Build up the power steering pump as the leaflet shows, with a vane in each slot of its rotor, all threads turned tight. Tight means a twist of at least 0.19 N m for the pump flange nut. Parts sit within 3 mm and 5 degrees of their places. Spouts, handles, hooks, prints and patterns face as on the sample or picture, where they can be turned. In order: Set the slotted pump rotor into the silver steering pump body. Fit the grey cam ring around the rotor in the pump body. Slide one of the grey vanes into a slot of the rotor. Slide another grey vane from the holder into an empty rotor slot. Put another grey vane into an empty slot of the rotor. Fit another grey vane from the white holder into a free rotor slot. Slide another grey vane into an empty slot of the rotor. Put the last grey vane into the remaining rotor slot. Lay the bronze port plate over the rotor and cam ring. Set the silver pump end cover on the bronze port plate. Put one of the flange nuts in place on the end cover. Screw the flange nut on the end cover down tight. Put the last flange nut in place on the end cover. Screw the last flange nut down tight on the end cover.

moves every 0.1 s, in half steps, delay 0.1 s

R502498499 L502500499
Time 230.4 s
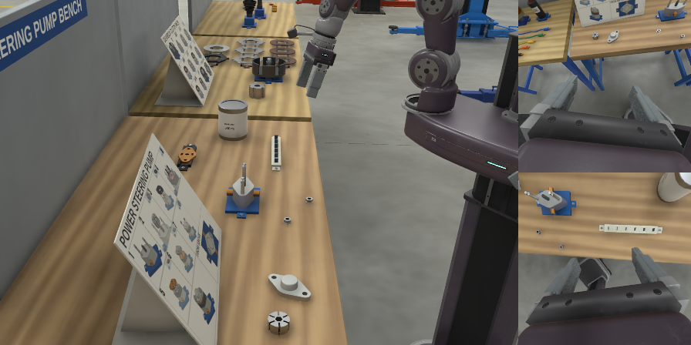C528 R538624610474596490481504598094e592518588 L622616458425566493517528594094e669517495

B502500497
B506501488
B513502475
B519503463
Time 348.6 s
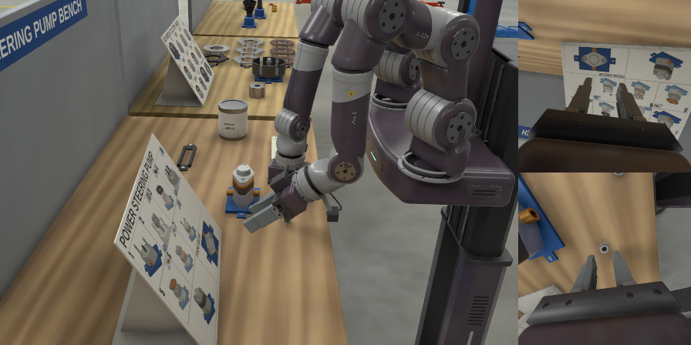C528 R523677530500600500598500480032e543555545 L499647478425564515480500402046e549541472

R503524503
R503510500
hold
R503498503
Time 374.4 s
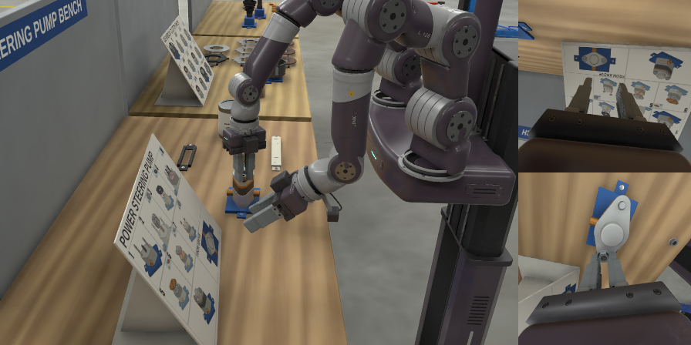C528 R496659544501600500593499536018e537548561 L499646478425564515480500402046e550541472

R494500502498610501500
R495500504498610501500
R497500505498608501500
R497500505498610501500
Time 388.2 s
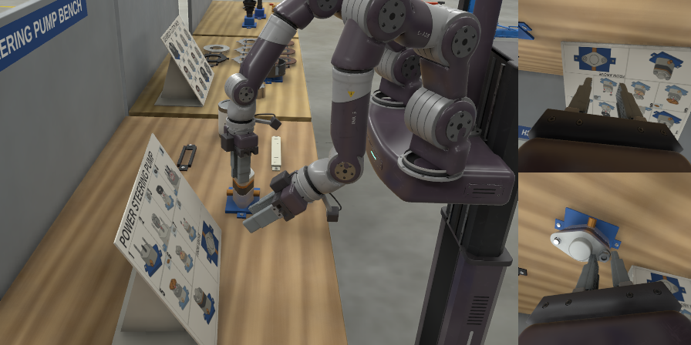C528 R494660545500600500547500412025e536550562 L499647478425564515480500402046e550541472

R504498499498452501500
R506498498501412502500
R507498499501394502500
R507500499500390500500
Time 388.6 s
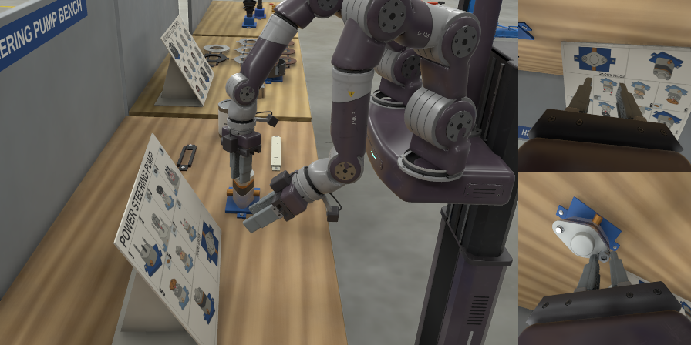C528 R494660544500600500575500433022e536550561 L499646478425564515480500402046e550541472

R508500501502390499500
R508498501503392500500
R510498502501392502500
R508498504500390500500
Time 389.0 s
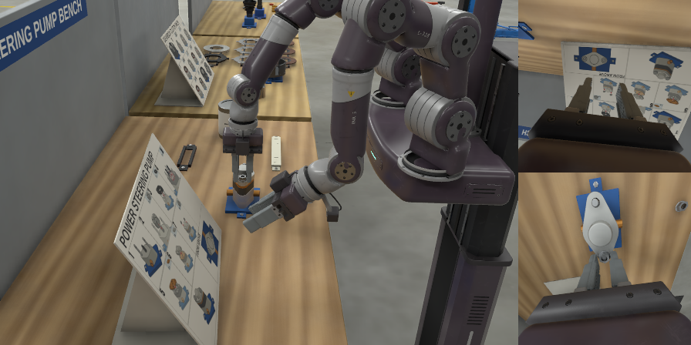C528 R495660544501600500599499511022e537549561 L499647478425564515480500402046e550541472

R507498505500390500500
R505498506500398500478
R504498505500436500500
hold
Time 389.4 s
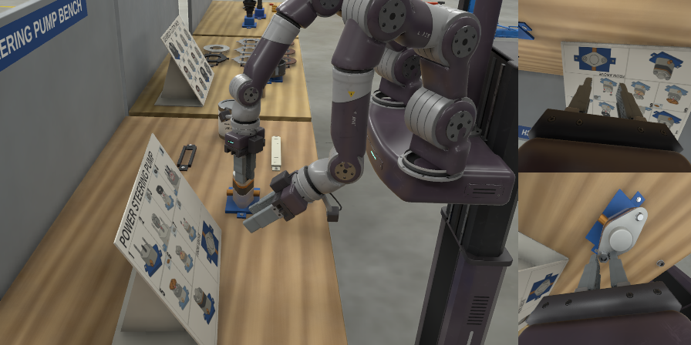C528 R496660545501600500560499580017e537549561 L499647478425564515480500402046e550541472

hold
R501498502500506500500
R500498500500530500500
R499498498498554501500
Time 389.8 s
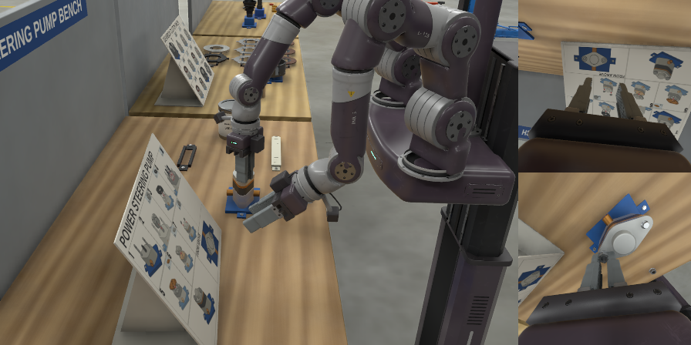C528 R497660545501600500554499584016e537549561 L499646478425564515480500402046e550541472

R499498498498566501500
R499498498498568501500
R499498498498568501500
R497498500498568501500
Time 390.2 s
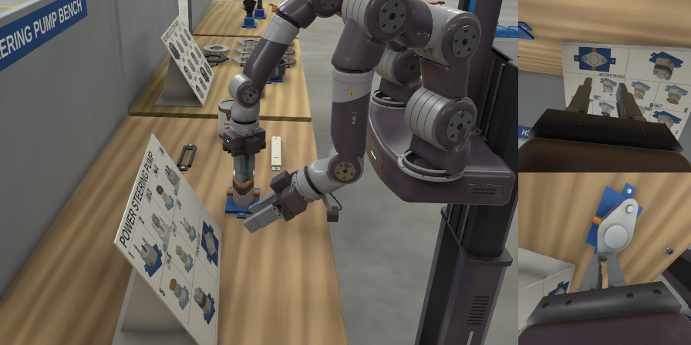C528 R496660544501600500586499551015e537549561 L499647478425564515480500402046e550541472

R497498500498568501500
R498498501498568501500
R498498501498568501500
R498498501498568501500
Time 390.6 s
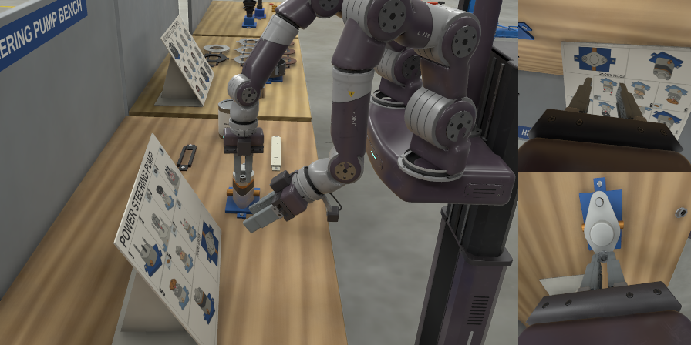C528 R495660544501600500600499501015e537549561 L499646478425564515480500402046e550541472

R497498503498568501500
R497498503498568501500
R498498504498568501500
R498498504498568501500
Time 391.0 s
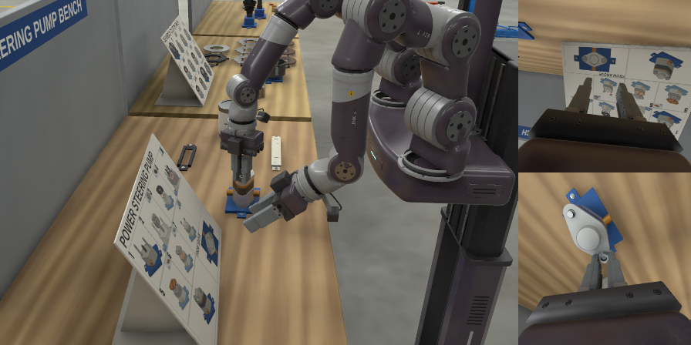C528 R494660544501600500587500451015e536550561 L499646478425564515480500402046e550541472

R498498504498568501500
R498498504500562500500
R500498503500538500500
hold
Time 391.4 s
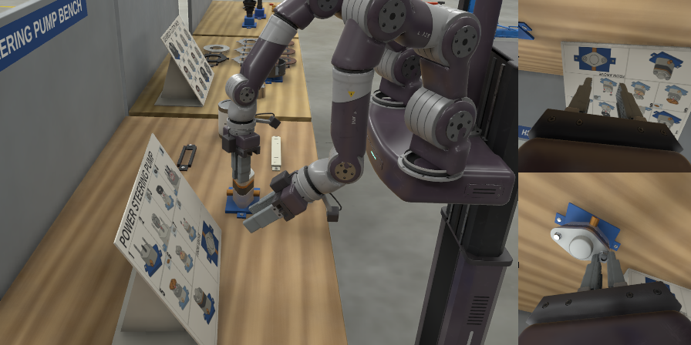C528 R494660545500600500550500413015e536550562 L499646478425564515480500402046e550541472

hold
R501498502498500501510
R501498502498500501507
hold
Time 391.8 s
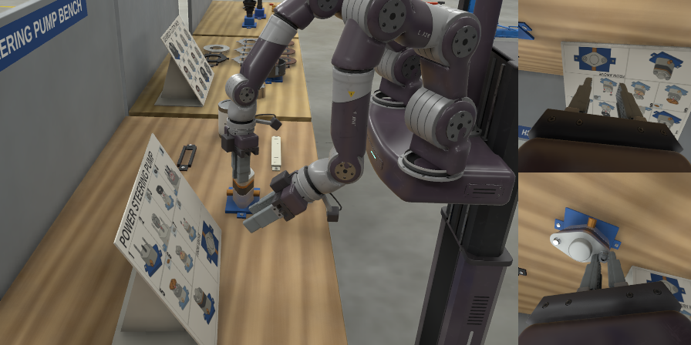C528 R494660545500600500548500412025e536550562 L499647478425564515480500402046e550541472

hold
R503498500500492500500
R504498499500454500500
R506500498500412500500
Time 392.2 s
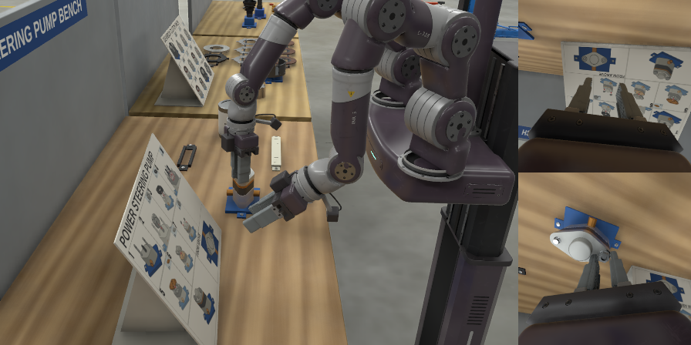C528 R494660545500600500550500413022e536550562 L499647478425564515480500402046e550541472

R507500499501394502500
R507498499501390502500
R507498499501390502500
R508498501500390500500
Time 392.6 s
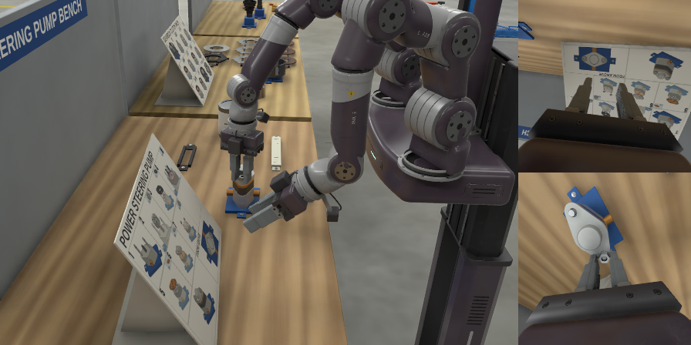C528 R495660544500600500595500470022e537550561 L499647478425564515480500402046e550541472

R510498502502392499500
R508498504501390502500
R507498505501390502500
R505498506500400500478
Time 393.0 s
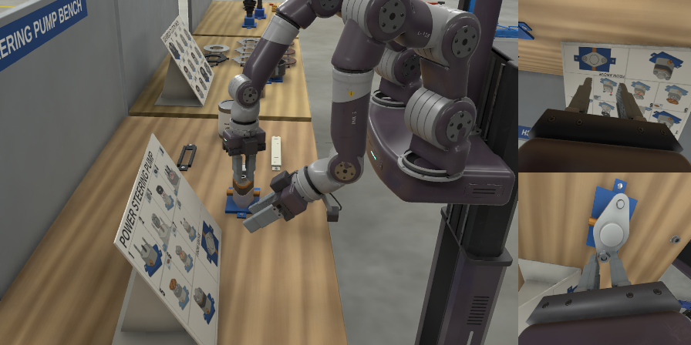C528 R496660544500600500586500551022e537549561 L499647478425564515480500402046e550541472

R504498505500438500500
R503498503500478500500
hold
R501498502500506500500
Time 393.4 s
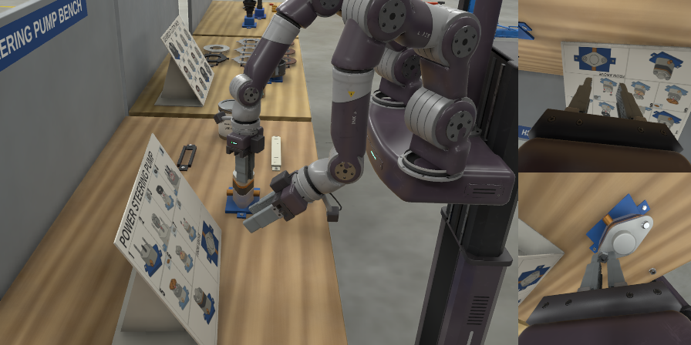C528 R497660545501600500552499585016e537549561 L499647478425564515480500402046e550541472

R500498500500530500500
R499498498500556500500
R499498498500566500500
R499498498498568501500
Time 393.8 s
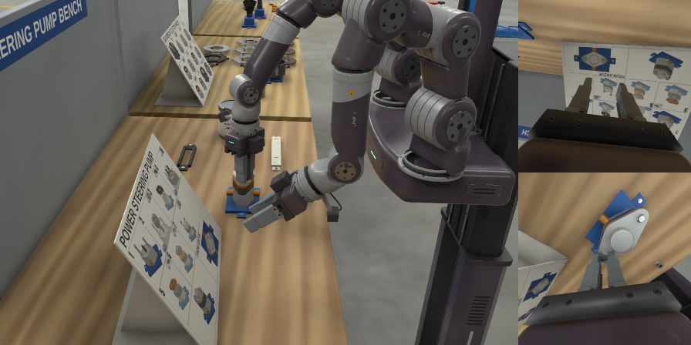C528 R496660545501600500570499572016e537549561 L499646478425564515480500402046e550541472

R499498498498568501500
R497498500498568501500
R497498500498568501500
R498500501500568500500
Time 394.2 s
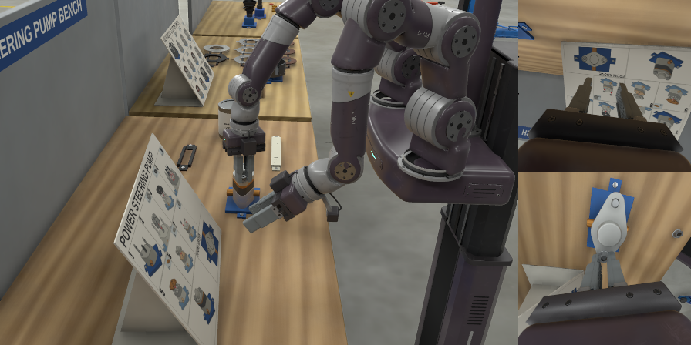C528 R496660544501600500596499527016e537549561 L499647478425564515480500402046e550541472

R498500501500568500500
R498500501498568501500
R497500503498568501500
R497500503500568500500
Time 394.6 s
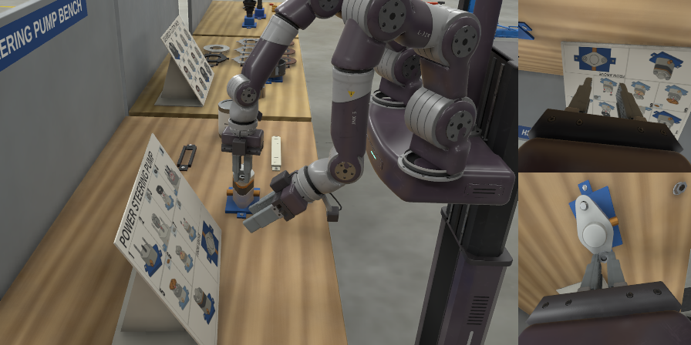C528 R495660544500600500597500476016e537550561 L499646478425564515480500402046e550541472

R498500504498568501500
R498500504498568501500
R498500504500568500500
R498500504500562500500
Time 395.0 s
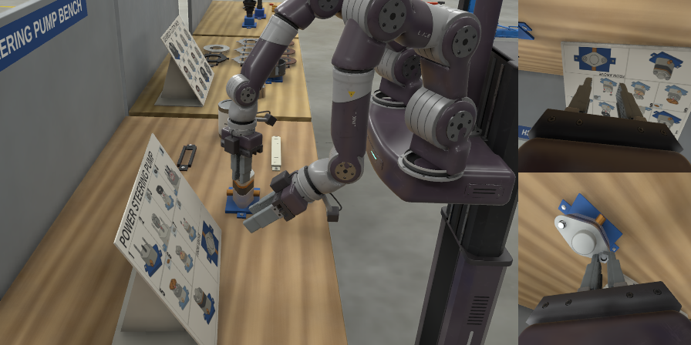C528 R494660545500600500572500430015e536550561 L499646478425564515480500402046e550541472

R500500503498538501500
hold
R501500502500502500500
hold
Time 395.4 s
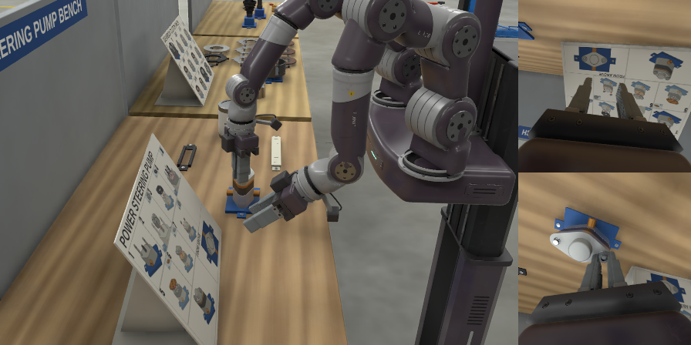C528 R494660545500600500548500412015e536550562 L499646478425564515480500402046e550541472

hold
R501500502498498501510
R501500502498498501507
R501500502500500500500
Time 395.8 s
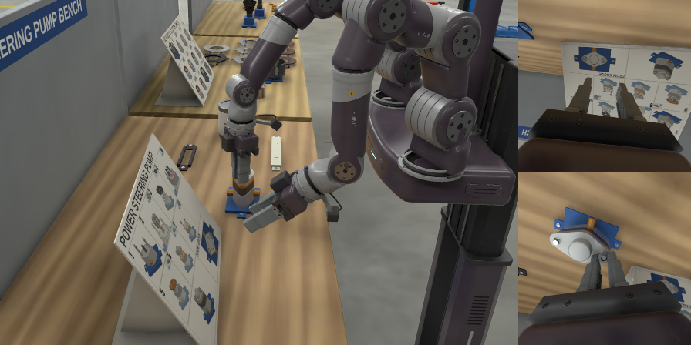C528 R494660545500600500548500412024e536550562 L499647478425564515480500402046e550541472

hold
R503496500500492500500
R504496499500452500500
R506498498500412500500
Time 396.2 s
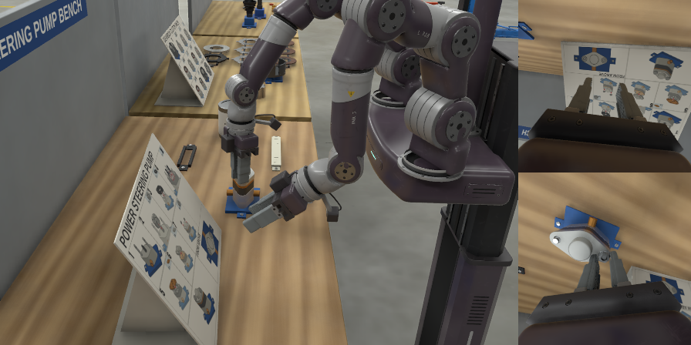C528 R494660545500600500554500416022e536550562 L499646478425564515480500402046e550541472

R509500498500394500500
R509500498500392500500
R507498499501390502500
R507498502501390502500
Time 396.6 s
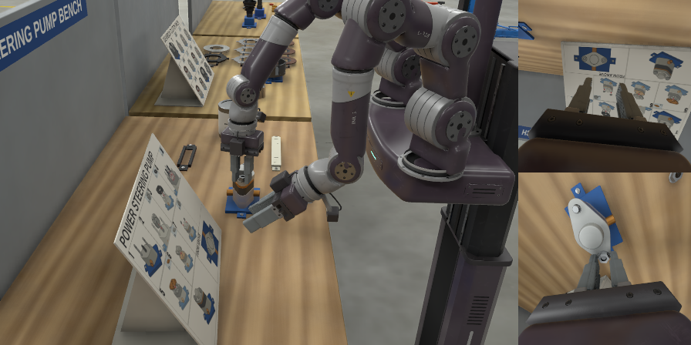C528 R495660544501600500598499480022e536550561 L499647478425564515480500402046e550541472

R508498504500390500500
R508498504500392500500
R507498505500390500500
R507498505500398500478
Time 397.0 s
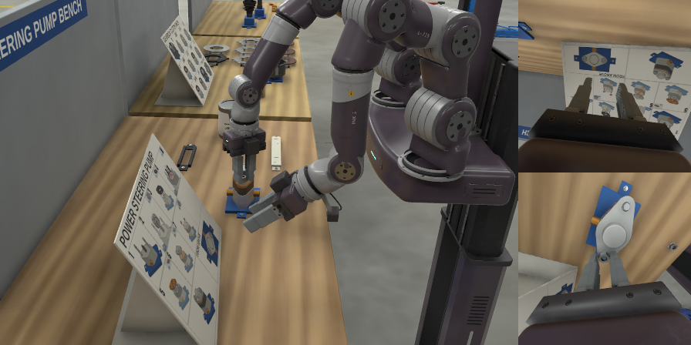C528 R496660544501600500581499559022e537549561 L499646478425564515480500402046e550541472

R504498505500438500500
R503500503500478500500
R501500502
R501500502498506501500
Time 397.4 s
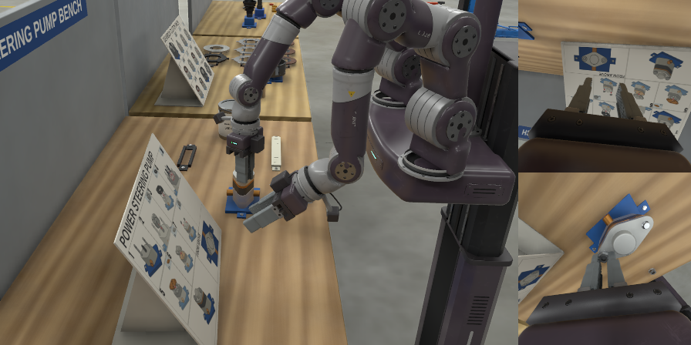C528 R497660545501600500552499586015e537549561 L499646478425564515480500402046e550541472

R500500500498530501500
R499500498498556501500
R499500498498568501500
R499500498498570501500
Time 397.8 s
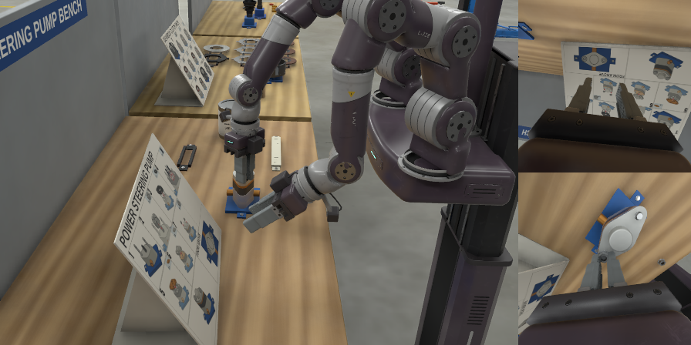C528 R496660545501600500574499568015e537549561 L499647478425564515480500402046e550541472

R497500500498568501500
R497500500500568500500
R497500500500568500500
R498500501498568501500
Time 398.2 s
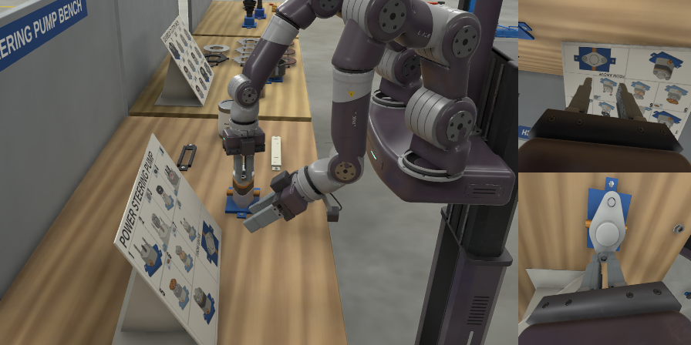C528 R496660544501600500598499521015e537550561 L499646478425564515480500402046e550541472

R498500501498568501500
R498500501500568500500
R497500503500568500500
R498500504498568501500
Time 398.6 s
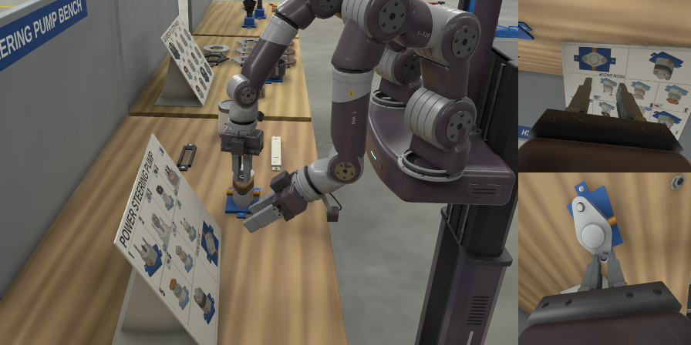C528 R495660544501600500595499470015e536550561 L499646478425564515480500402046e550541472

R498500504498568501500
R498500504500568500500
R498500504500568500500
R498500504500564500500
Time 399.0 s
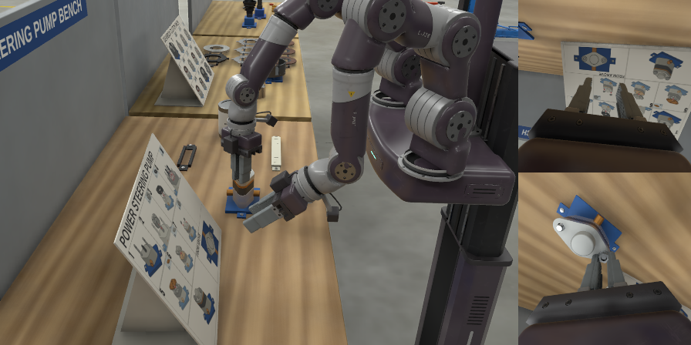C528 R494660545500600500562500422015e536550562 L499646478425564515480500402046e550541472

R500500503500540500500
hold
hold
R501500502500500500510
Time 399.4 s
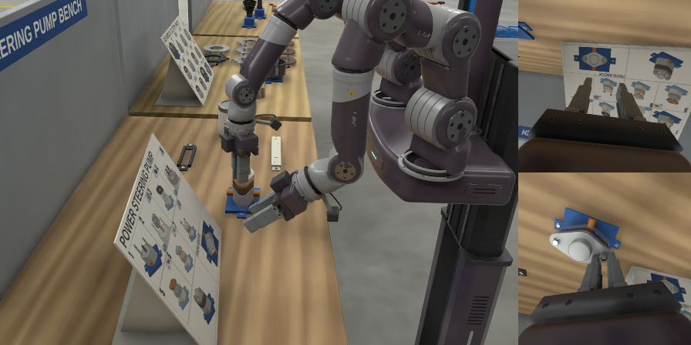C528 R494660545500600500547500412015e536550562 L499646478425564515480500402046e550541472

R501500502498500501507
R503500500498490501500
R506498501501452502500
R506498498501412502500
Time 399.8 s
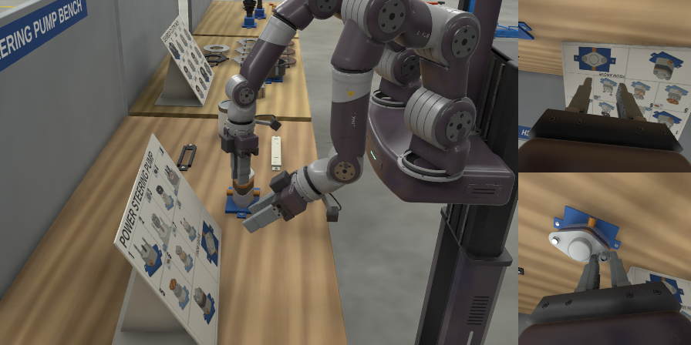C528 R494661545500600500554500416022e536550562 L499647478425564515480500402046e550541472

R507498497500394500500
R509498498500392500500
R507498499501390502500
R507498502501390502500
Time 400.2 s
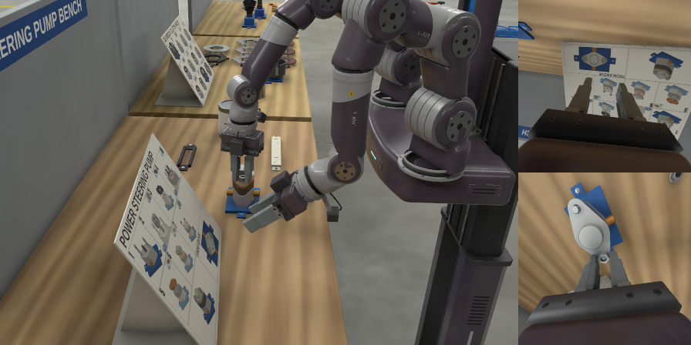C528 R495660544500600500598500479022e536550561 L499646478425564515480500402046e550541472

R508498504500390500500
R508498504500390500500
R507498505501390502500
R507498505501398502478
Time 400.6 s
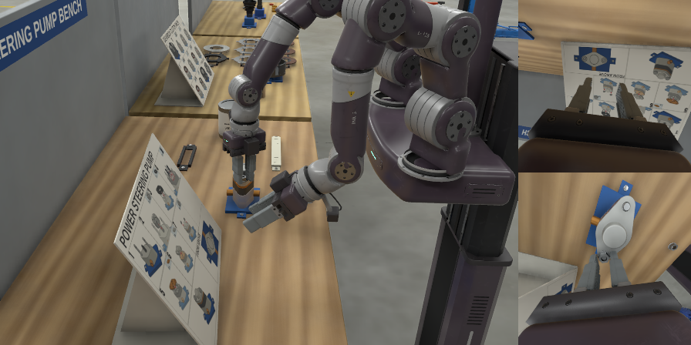C528 R496660544501600500580500559022e537549561 L499646478425564515480500402046e550541472

R504498505500438500500
R501500502500480500500
hold
R501500502500504500500
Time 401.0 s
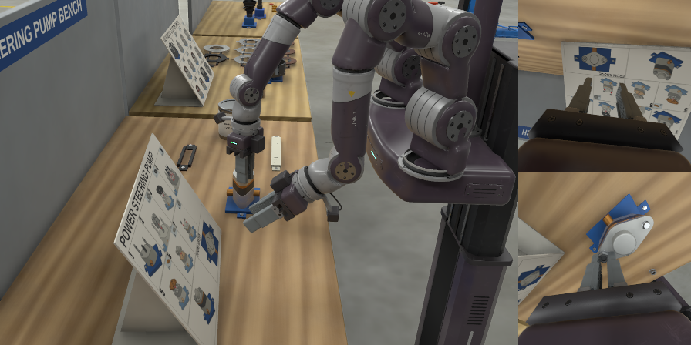C528 R497660545501600500552499585016e537549561 L499646478425564515480500402046e550541472

R500500500500530500500
R499500498500556500500
R499500498500568500500
R499500498500570500500
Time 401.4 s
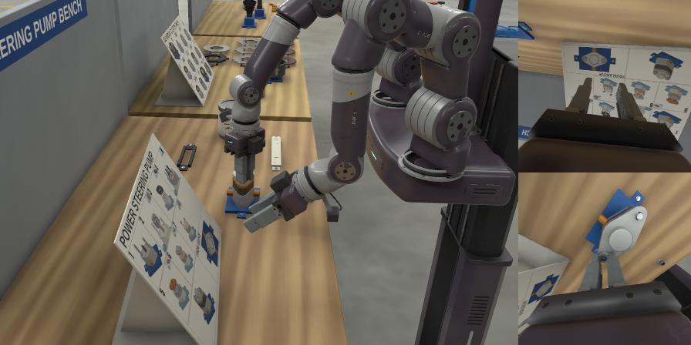C528 R496660545501600500573499568015e537549561 L499647478425564515480500402046e550541472

R499500498498570501500
R497500500498568501500
R504498502500474500500
hold
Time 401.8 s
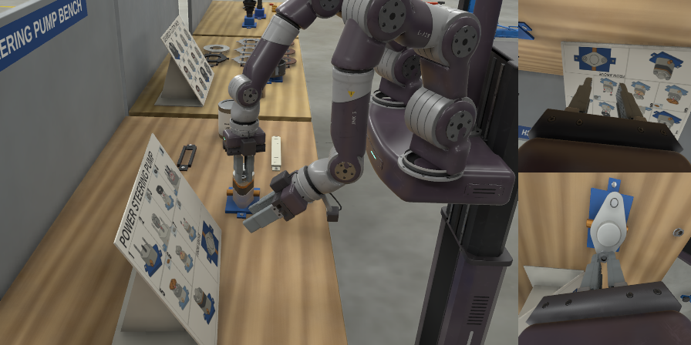C528 R496660544500600500594499534016e537549561 L499646478425564515480500402046e550541472

hold
hold
hold
R501498502500498500510
R501498502500498500504
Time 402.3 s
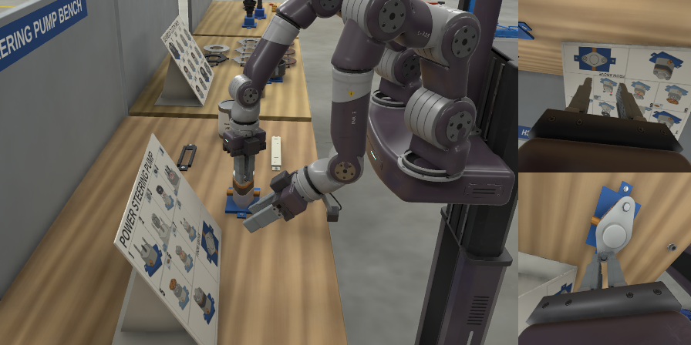C528 R496660544501600500586499551015e537549561 L499646478425564515480500402046e550541472

hold
hold
R504494502
R504486502
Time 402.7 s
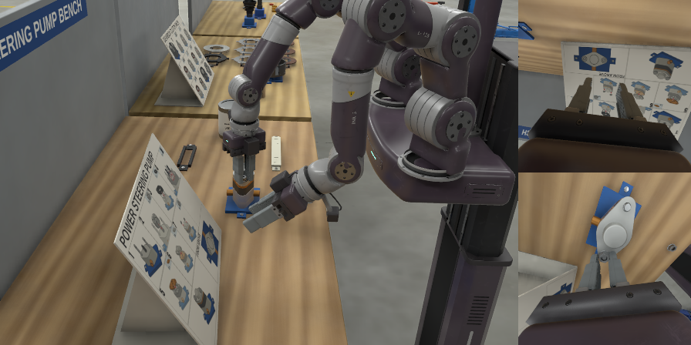C528 R496660544501600500585499552019e537549561 L499647478425564515480500402046e550541472

R501472502
R501458502
R501458502
R504468502
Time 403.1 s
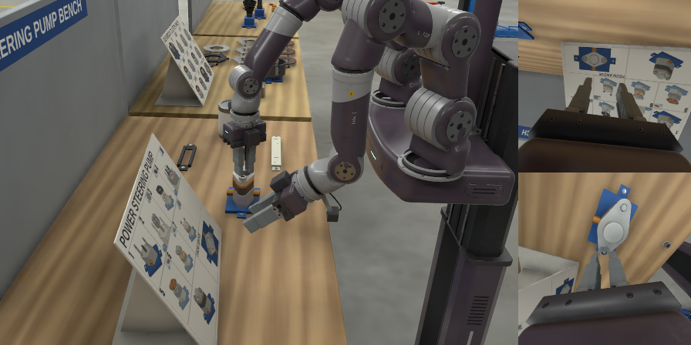C528 R496653544500600500585500552019e539546562 L499647478425564515480500402046e550541472

R504482502
R501492502
hold
hold
